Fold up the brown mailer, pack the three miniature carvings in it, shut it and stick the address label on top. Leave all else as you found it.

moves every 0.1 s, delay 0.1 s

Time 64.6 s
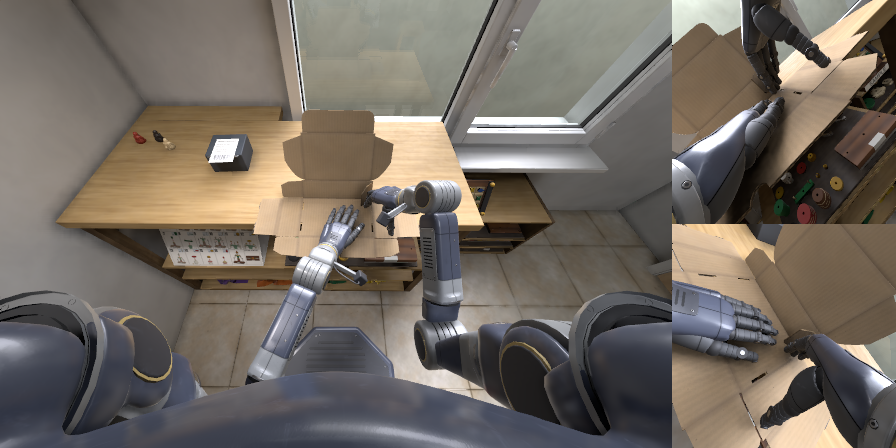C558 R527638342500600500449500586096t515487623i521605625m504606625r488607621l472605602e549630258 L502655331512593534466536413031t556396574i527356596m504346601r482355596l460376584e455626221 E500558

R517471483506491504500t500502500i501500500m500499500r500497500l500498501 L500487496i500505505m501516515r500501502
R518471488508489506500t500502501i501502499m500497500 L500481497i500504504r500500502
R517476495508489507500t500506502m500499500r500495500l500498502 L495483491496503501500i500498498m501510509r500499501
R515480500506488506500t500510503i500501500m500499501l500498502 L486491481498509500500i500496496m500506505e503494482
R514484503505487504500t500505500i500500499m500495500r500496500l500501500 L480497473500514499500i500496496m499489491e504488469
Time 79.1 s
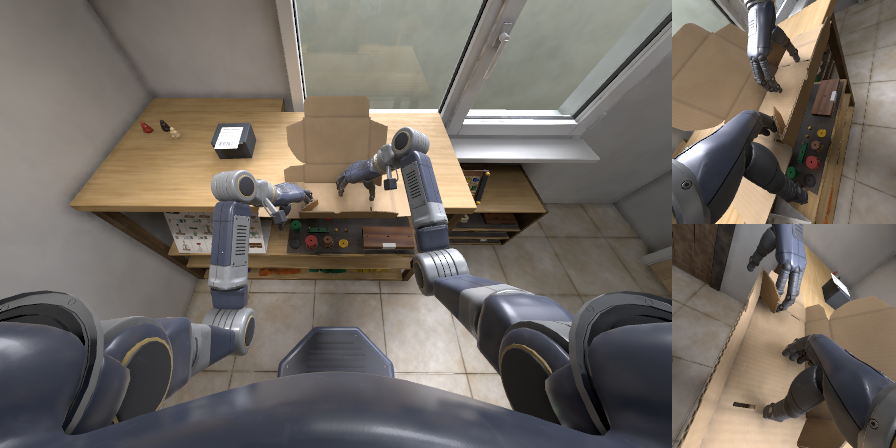C558 R512639364501600502403500525084t515498624i521596626m504596625r488597621l472596607e550615290 L465639347500600500429500429096t516512623i521394624m504393625r487393621l472396602e438628266 E500558

L466496530
Rm502503502 L462494524i500501500
L460493521
L460494522i500499500
L464494526
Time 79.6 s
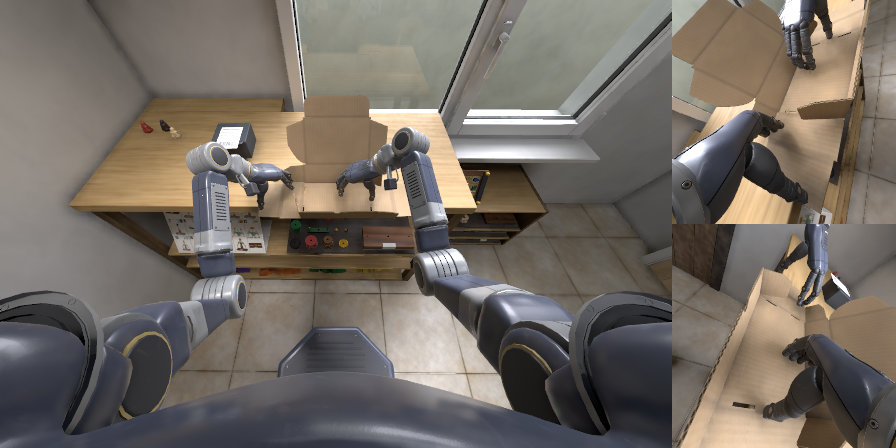C558 R512639364501600502403500525083t515498624i521596626m504596625r488597621l472596607e550615290 L447636363500600500429500430096t516512623i521397625m504393625r487393621l472396602e432621280 E500558

L476496533500500501500
L491498538
L513499530
L529499515
Rm501504502 L525500494501498500500
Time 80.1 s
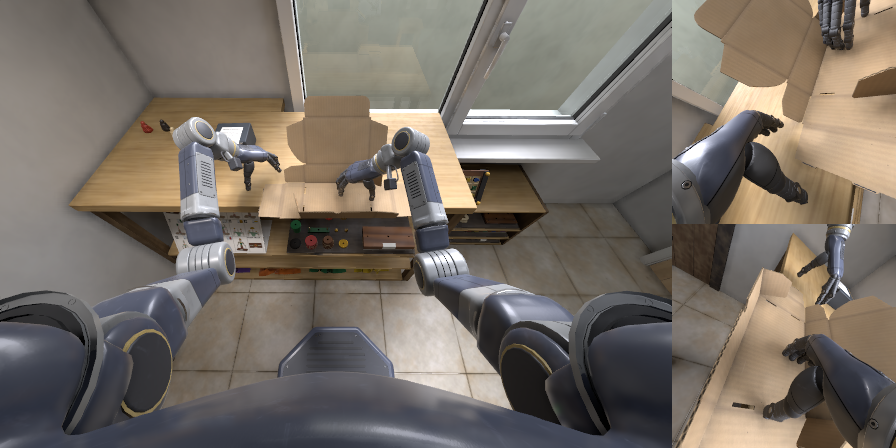C558 R512639364501600502403500525083t515498624i521596626m504595625r488597621l472596607e551615290 L439635380500600499429500430096t516512623i521394624m504393625r487393621l472396602e428611294 E500558

L513500477501496500500
L509501471500495500500
L511502472499495500500
Rm502504501 L516503475500495500500
L520504477500495500500
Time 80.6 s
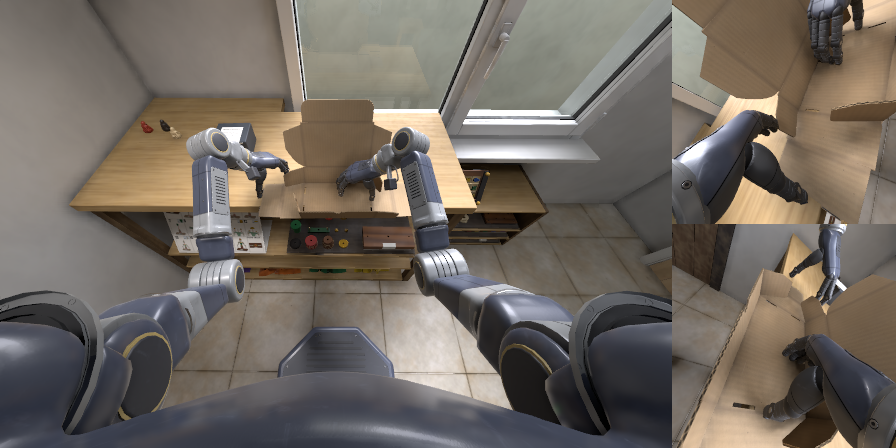C558 R512639364501600502403500525083t515498624i521596626m504596626r488597621l472596607e551615290 L447634370500600500434500424096t516512623i520394624m504393625r487393621l472396602e433618285 E500558

Rm502505501 L523504481499495500500
L524504485499495500500
L526505490500494500500i501501500
L529505495500494500500
Rm502504502 L529505501500494500500
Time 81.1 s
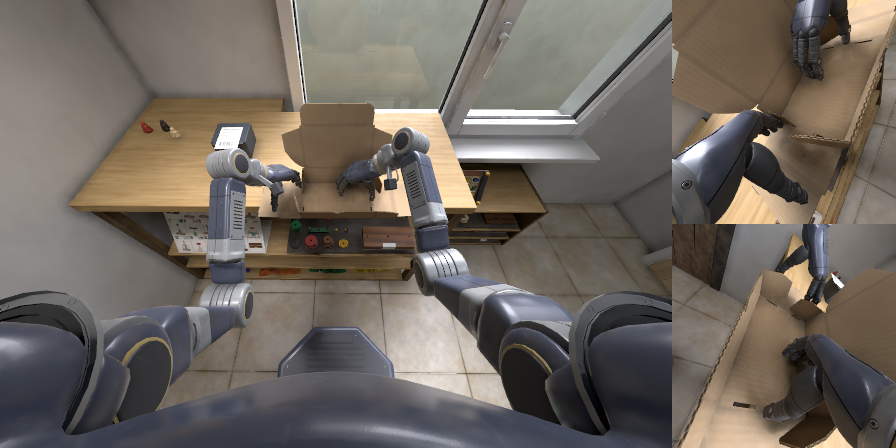C558 R512639364501600502403500525084t515498624i521596626m504596625r488597621l472596607e551615290 L459637361500600500443500418096t516512623i520395624m504393625r487393621l472396602e438624275 E500558

L526505506500495500500i501499500
L516504505500497500500i500498500
L505501502
hold
hold
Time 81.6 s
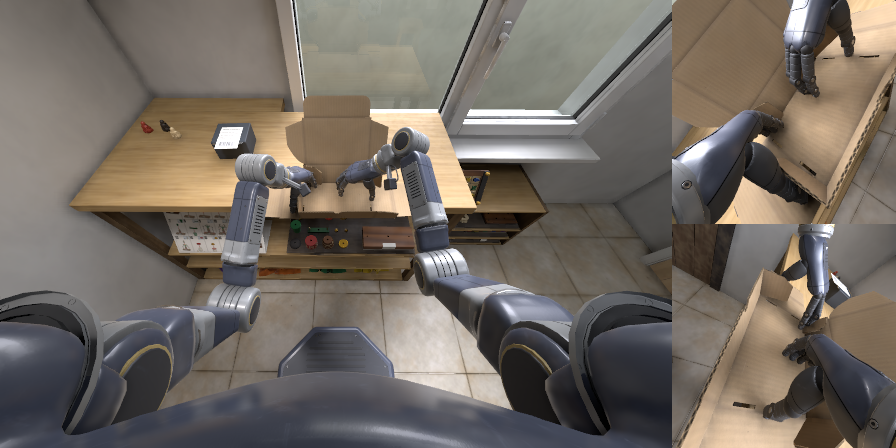C558 R512639364501600502403500525084t515498624i521596626m504596625r488597621l472596607e550615290 L470639362500600500450500414096t516512623i521394624m504395626r487393621l472396602e441624275 E500558

hold
Lm500498499
hold
L499500500
hold
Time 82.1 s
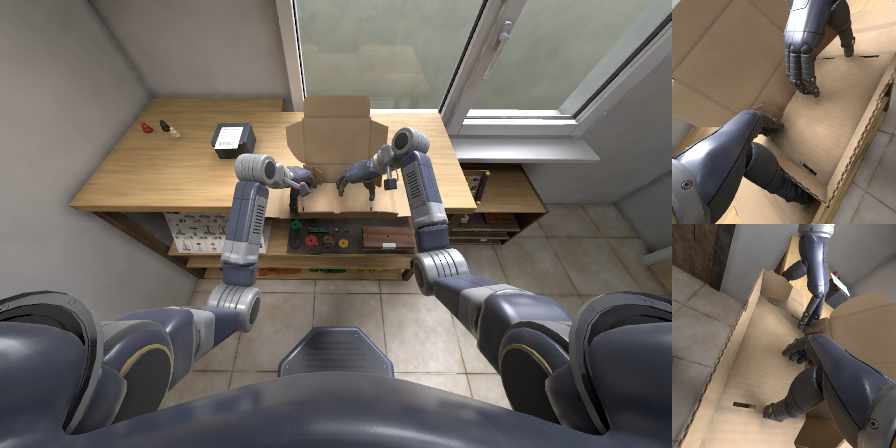C558 R512639364501600502403500525084t515498624i521596626m504596625r488597621l472596607e550615290 L470639362500600500450500414096t516512623i521395624m504394625r487393621l472396602e441625275 E500558

Lm500498500
Lm500498500
hold
Lm500498500
Rm502503502
hold
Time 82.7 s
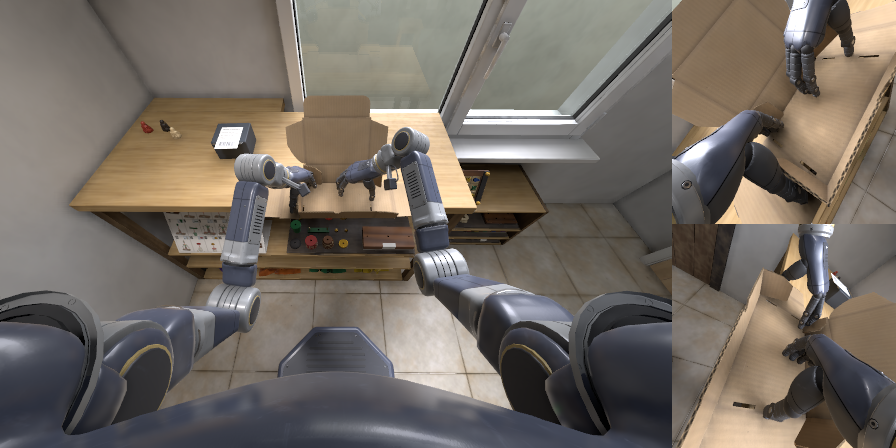C558 R512639364501600502403500525084t515498624i521596626m504596625r488597621l472596607e550615290 L470639362500600500450500414096t516512623i521395624m504394625r487393621l472396602e441625275 E500558

L499500500
L493490489501502499500
L485476476504505498500
L479467477507508495500
L474464489509511493500m500501500
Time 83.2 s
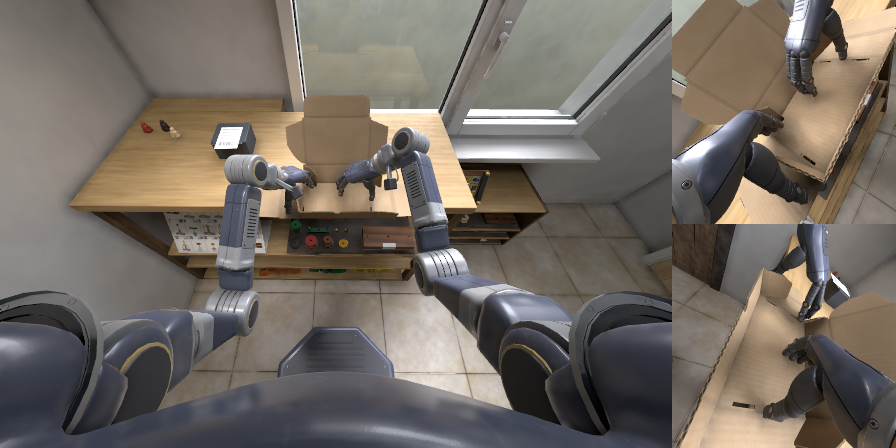C558 R512639364501600502403500525083t515498624i521596626m504596625r488597621l472596607e550615290 L467634357502600503447504415096t516512623i521395624m504392625r487393621l472396602e440626272 E500558

L473471497509513492500
L476482499509514490500
L478492497508513488500
L479497496508512488500
L479499496508513488500
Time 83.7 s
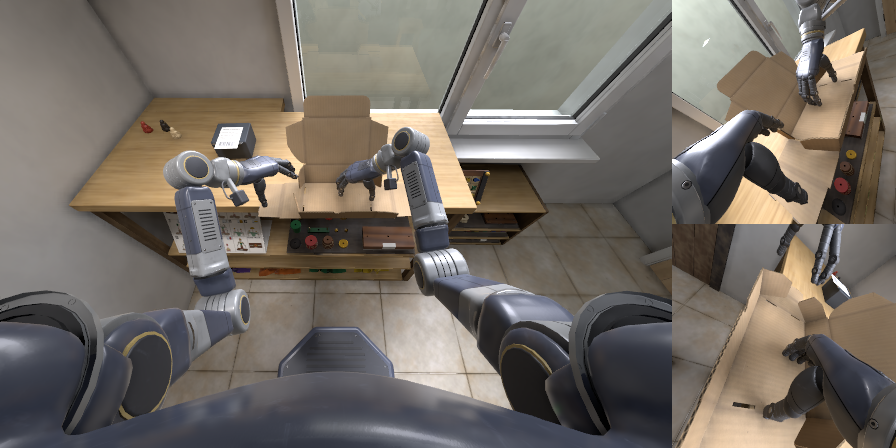C558 R512639364501600502403500525083t515498624i521596626m504596625r488597621l472596607e550615290 L454621354521596518432528432096t516512623i521395624m504393625r487393621l472396602e435626271 E500558

L479500496508513488500
Rm501504501 L479500496508512488500
L480500496508512488500
L480501497507513488500
L480501497507513489500
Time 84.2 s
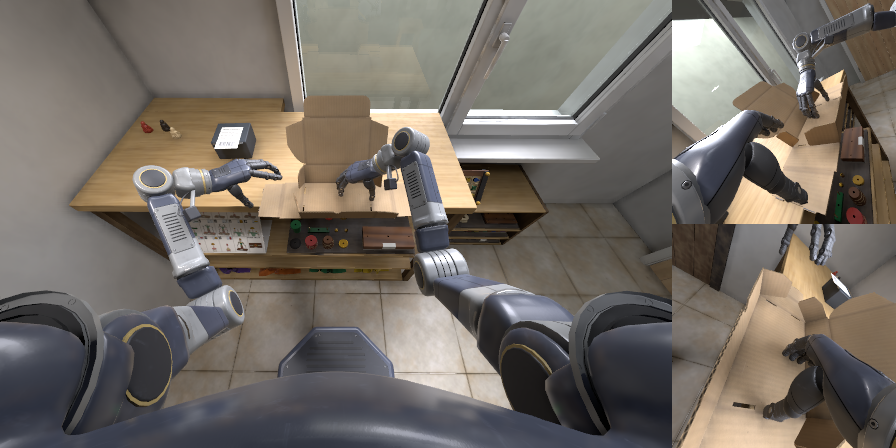C558 R512639364501600502403500525083t515498624i521596626m504596625r488597621l472596607e551615290 L444620353548585524428553456096t516512623i521395624m504393625r487393621l472396602e431625273 E500558

L482505497507512489500
L485512498507511488500
Rm502504502 L493527499506510489500
L503543501504507491500
L512535502502504495500
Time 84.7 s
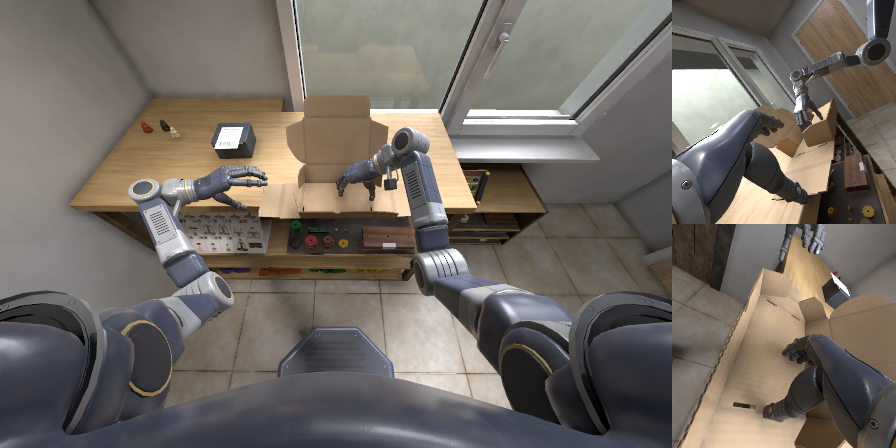C558 R512639364501600502403500525083t515498624i521596626m504596625r488597621l472596607e551615290 L437625351570568521435573480096t516512623i521395624m504393625r487393621l472396602e425621278 E500558

L519513501
L519495501499500504500
L515485502497500508500
L511483503496500512500
L511486503496500514500
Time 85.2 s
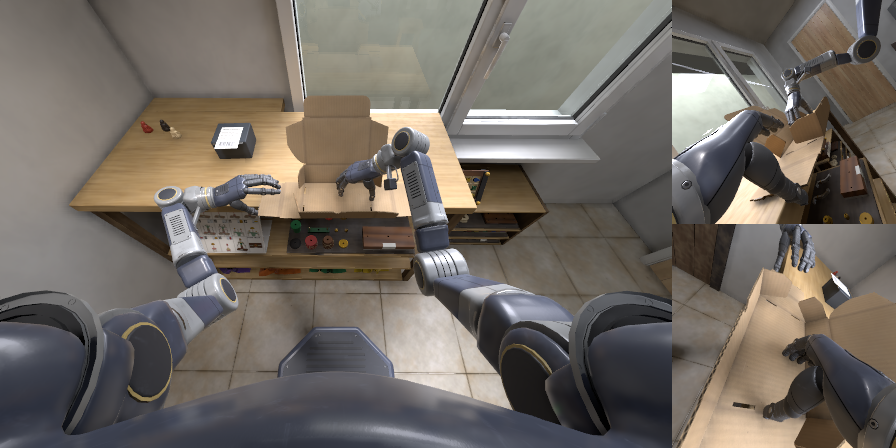C558 R512639364501600502403500525083t515498624i521596626m504596625r488597621l472596607e551615290 L444631352570569519433572483096t515514622i521395624m504393625r487393621l472396602e428622278 E500558

L511492502496500515500t500497501
L510498502496500517500t499496502
L510501502495500518500t499494502
L511501502495500517500
L514499501496500513500t499491503
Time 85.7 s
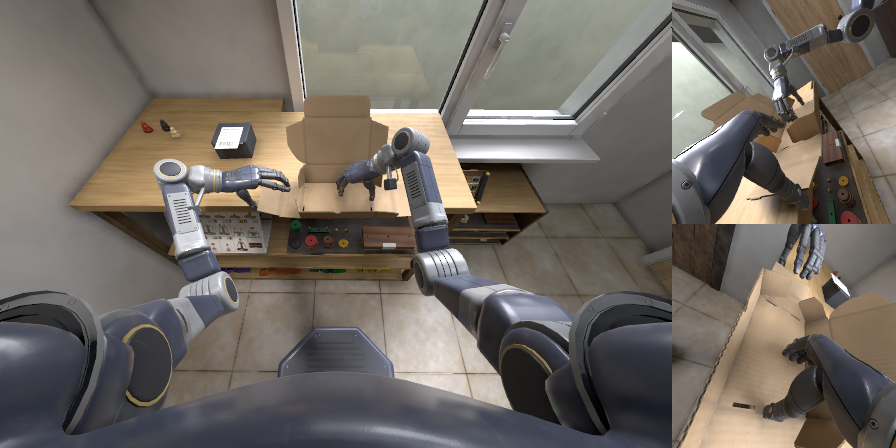C558 R512639364501600502403500525083t515498624i521596626m504596625r488597621l472596607e551615290 L449629353545588512415547477096t515517621i521395624m504393625r487393621l472396602e429621279 E500558

L517495501498500508500t500490504
L519494501498500508500t500488504e500498503
Rm502506502 L519496501498501510500t500485505
L517500501497501512500t499485505
Rm502506501 L515503501496500515500t498486504
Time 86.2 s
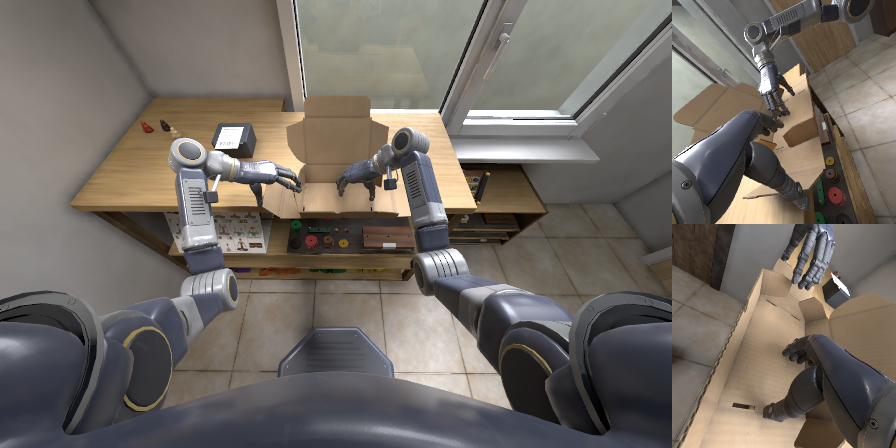C558 R512639364501600502403501525083t515498624i521596626m504596625r488597621l472596607e551615290 L456627353525597507407526475096t516516621i521395624m504393625r487393621l472396602e429620282 E500558

L514504501496500515500
L516503501496500513500t497493502
L519502501
L520501500t498498500
L521501499501501496500t499499500
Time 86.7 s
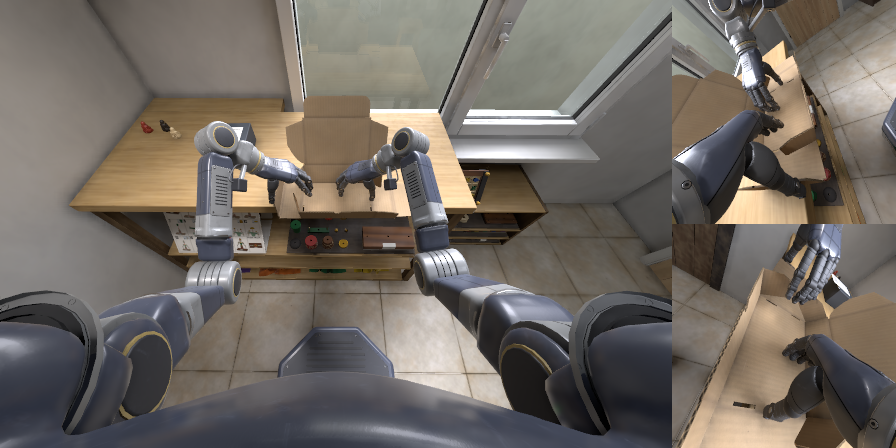C558 R512639364501600502403500525084t515498624i521596626m504597625r488597621l472596607e550615290 L463628353501600501403502474096t515506625i521395624m504393625r487393621l472396602e431617286 E500558

Rm502504502 L521503499502501493500t499501500
L514503500501500495500t501500500
L506502500t501500500
L501500500500500499500
Lt502499500
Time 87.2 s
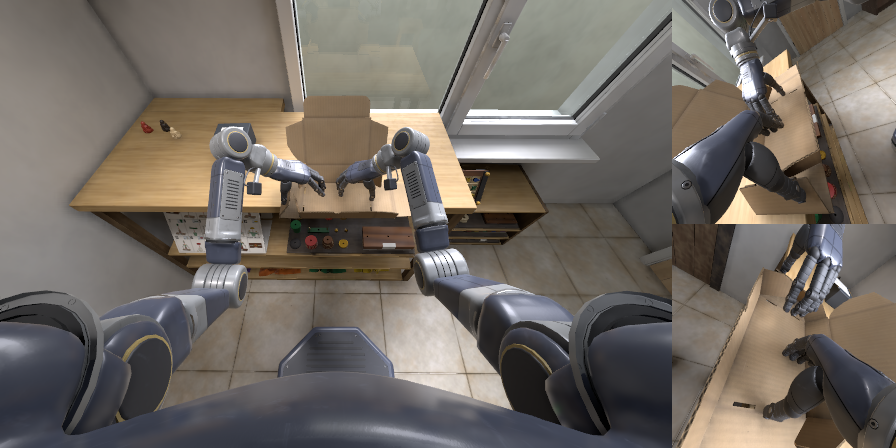C558 R512639364501600502403500525084t515498624i521596626m504596625r488597621l472596607e550615290 L472628353508600502404508475096t513511623i521395624m504393625r487393621l472396602e434619285 E500558

hold
hold
Lt503497501
hold
Rm502504502 Lt503496501
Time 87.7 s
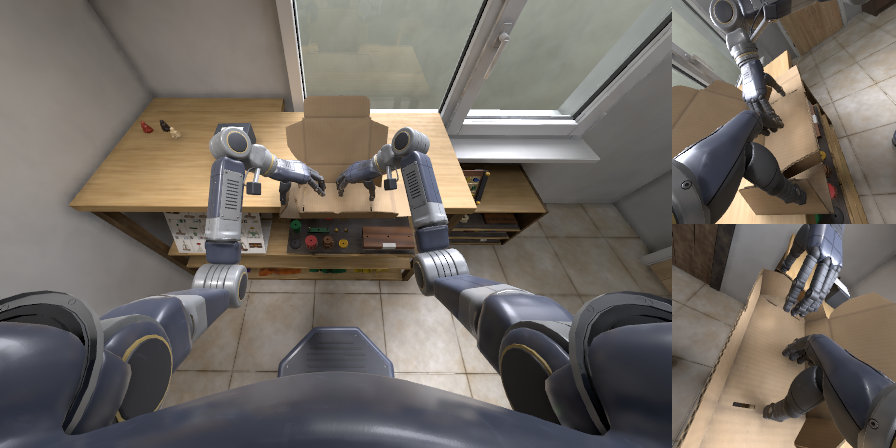C558 R512639364501600502403500525084t515498624i521596626m504596625r488597621l472596607e550615290 L472628353508600502404508475096t514512622i521395624m504393625r487393621l472396602e434619285 E500558

Lt503496501
L497500499501499498500t503495501
L485498499502499493500t503496501
L474496499503498488500
L468496499504497486500t503500500
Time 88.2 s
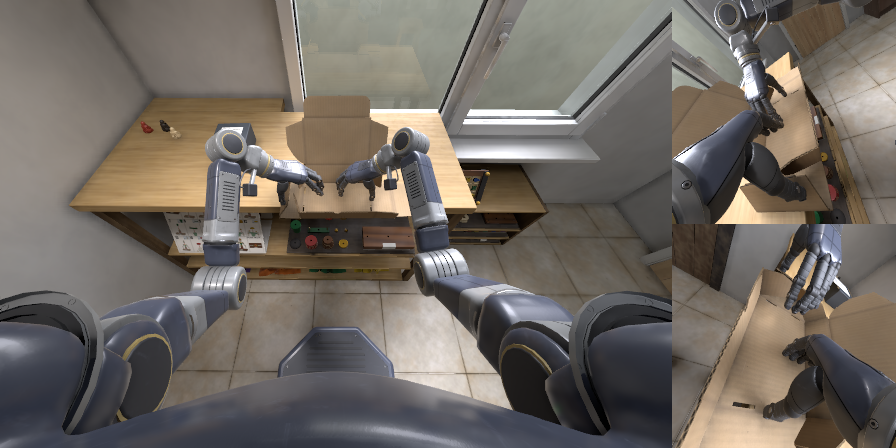C558 R512639364501600502403500525084t515498624i521596626m504596625r488597621l472596607e550615290 L469628353513599504404513474096t515508623i521395624m504393625r487393621l472396602e433619283 E500558

L467496500504497486500
L467496500504498487500t501500500
L470496499504498487500t499500500i500501500m500503500r500502500l500501501
L478498499504498488500t498501500
L486500498504498489500t498500501i500503501m500504500r500504500l500503501
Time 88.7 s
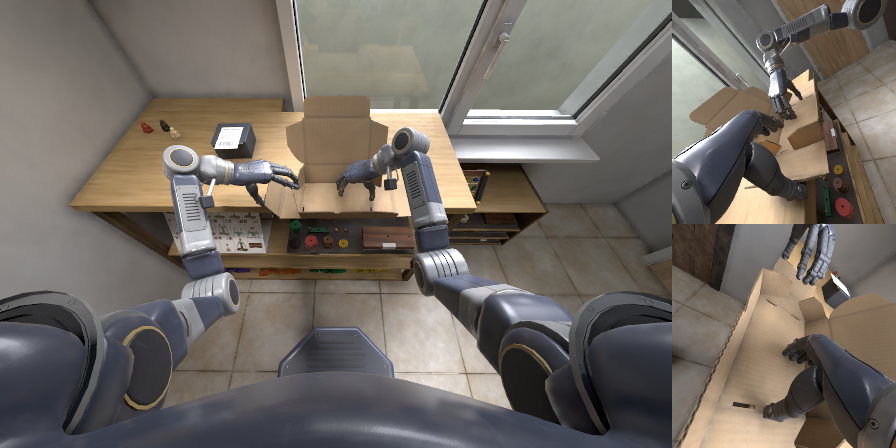C558 R512639364501600502403500525083t515498624i521596626m504596625r488597621l472596607e551615290 L453625353537592512412539472096t517508623i521396625m504394625r487394621l472396602e429621279 E500558

L489501498503498490500m500503500
L489501498503499491500t499497501i500501499m500504500r500504500l500501501
L489501498504499490500t499492501i500499499m500501500l500501501
L489502498504498490500t500485502i500502500m500502500r500503500l500503502
Rm501504501 L490502498503498490500t500498500i500498499m500503500r500503500l500501501
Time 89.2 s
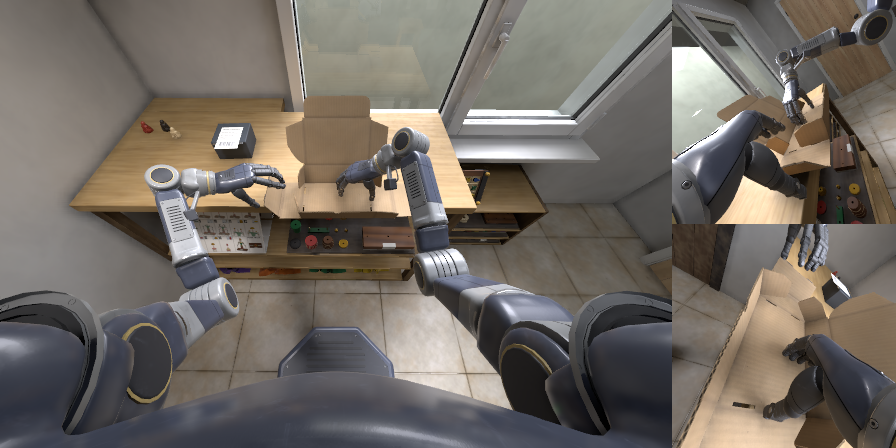C558 R512639364501600502403500525083t515498624i521596626m504596625r488597621l472596607e551615290 L446625353554582520423558473090t515506625i521403627m504399625r488399621l472399604e429623275 E500558

L490501498503499490500t500500499m500505500r500504500l500502501
L490501498504499490500i500495498m500505500l501503501
L489502498504498490500t500499499i500500498m500505500r500505500l501505502
L490504498504498491500t500496500i500495499m500502500r500502500l500502501
L490505498504498491500t500486501i500501500m500504500r500503500
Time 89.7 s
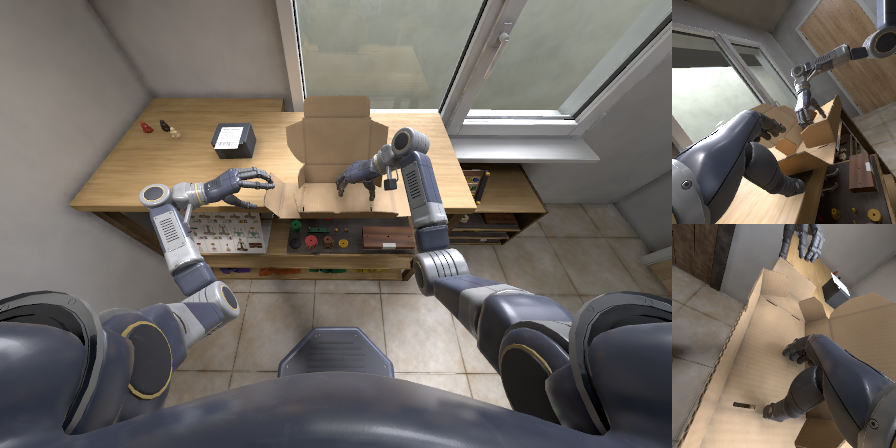C558 R512639364501600502403500525084t515498624i521596626m504596625r488597621l472596607e551615290 L441625352568568527437573475081t515501624i521404627m504405625r488404621l473406607e428624274 E500558

Rm502504502 L491506497504499490500t500496500i500502499m500505500r500505500l499501500
L491507497504499490500t500497500i500508499m500505500r500506500l500505502
L491508498504499490500t500501499i500506498m500505500r500506500l500503501
L491508497504499490500t500497500i500508499m500505500r500506500l500506501
L492509497504499491500i500504500m500505500r500505500l500505500
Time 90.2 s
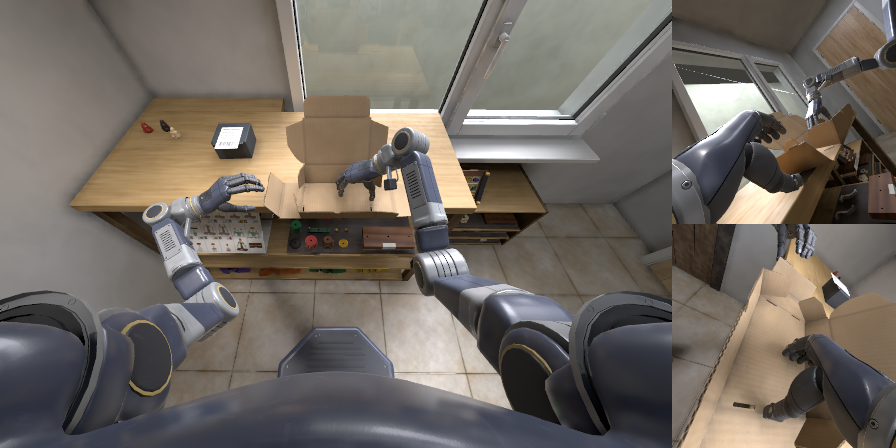C558 R512639364501600502403500525083t515498624i521596626m504596625r488597621l472596607e551615290 L436628351579552534452586480068t515493625i521410626m504411625r488412621l472409609e428624273 E500558

L494512498503499492500t500496500i500509500m500505500r500505500l500507500
L495520499502499494500t500497500i500505500m500505500r500505500l499504499
L499524498502500495500t500497500i500505500m500505500r500505500
L511517498502501496500t500496500i500504500m500505500r500504500l500499499
L521507500501502498500t500496500l500500499
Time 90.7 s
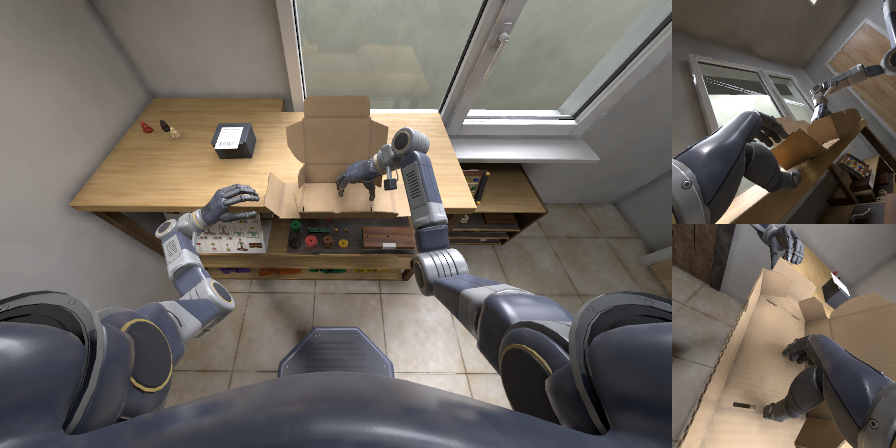C558 R512639364501600502403500525083t515498624i521596626m504596625r488597621l472596607e551615290 L434636350585537537466593485055t515489625i521419625m504419625r488420621l472420610e425622275 E500558

L525503500501502498500t500496500
Rm502505502 L526502499501502497500t500493499i500504500m500502500
L525500500501503497500t501485497i500508499m500505499
L525499500501503498500t499500500i501499500m499500500
L523494500501502499500
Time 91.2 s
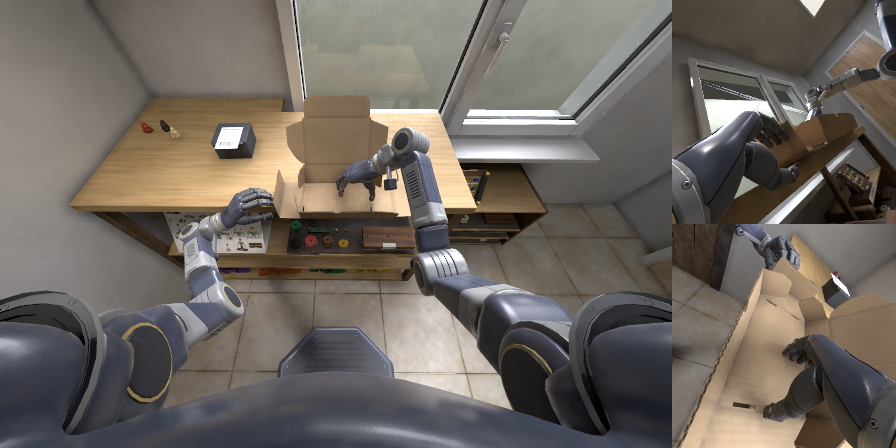C558 R512639364501600502403500525083t515498624i521596626m504596625r488597621l472596607e551615290 L446638350588532534470595488039t516479624i520426625m504424625r488422621l472420609e431624274 E500558

L520488500500502500500i501494501
L517483502499502503500t500503500m500499500
L515480504498502505500i500497500
L515481507497503507500
L517483511497505509500t501498500
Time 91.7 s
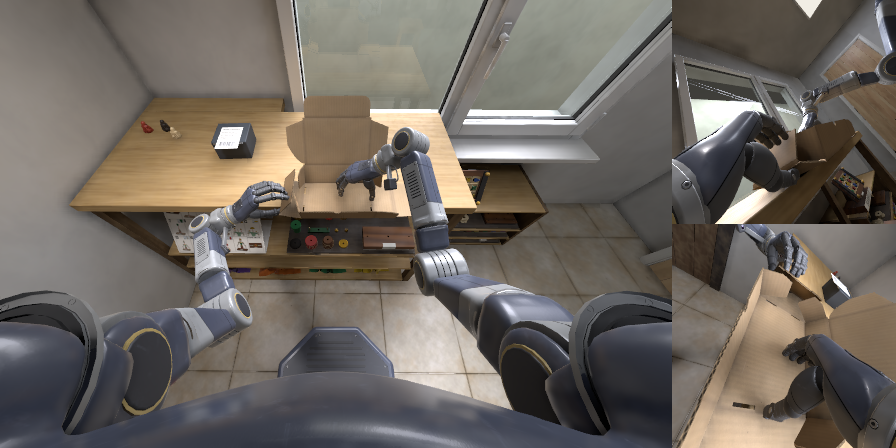C558 R512639364501600502403500525083t515498624i521596626m504596625r488597621l472596607e551615290 L457631351589535531467594489049t514486624i521422626m504423625r488422621l472420609e436626270 E500558

L518486513497508511500r500504500l500503500
L517490513497510512500t500491500i500504500m500501500r500505500l500505500
L516492512498511513500t500485498i500508499m500503499
L514494509498510512500t500491499i500504500m500502500
L508497505499506507500t500493499i500503500m500502500r500503500l500502500
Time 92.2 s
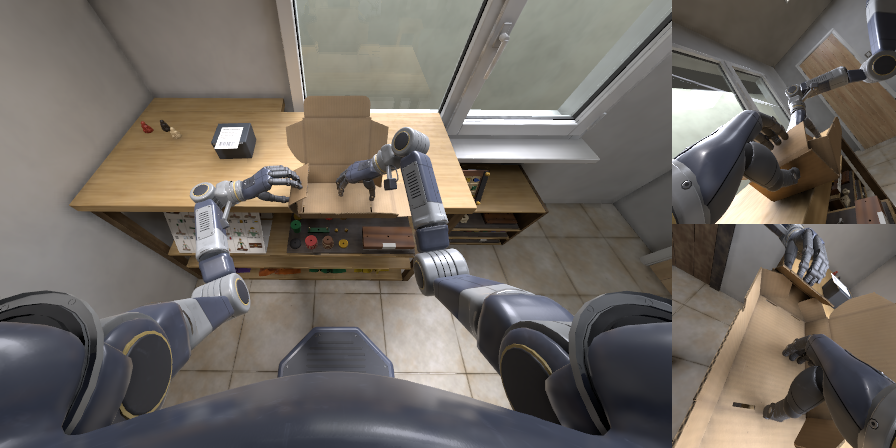C558 R512639364501600502403500525083t515498624i521596626m504596625r488597621l472596607e551615290 L465625356582555514446584491044t516482624i521423625m504424625r488426621l472425609e434622280 E500558

Lt500495499i500502500m500502500r500503500l500503500
Lt499495500r500503500
Lt499496500m500502500r500502500l500502500
L502500500500500502500t499499500i500501500
L507500500499502508500t499500500
